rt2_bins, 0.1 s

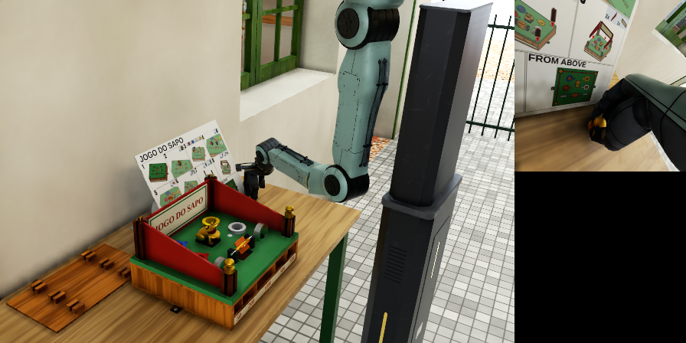R 507 -184 25, 0 0 -100, 74 -67 0, 13, tips 20 40 148, 31 72 150, 8 73 150, -14 48 76. Base. Camera -382 1115 857, 51 -75 -42, -82 -57 4

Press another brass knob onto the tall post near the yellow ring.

0 128 128 128 128 128 128 255 128 128 128 128 128 128 128 128 128 128 128 128 128 128 128
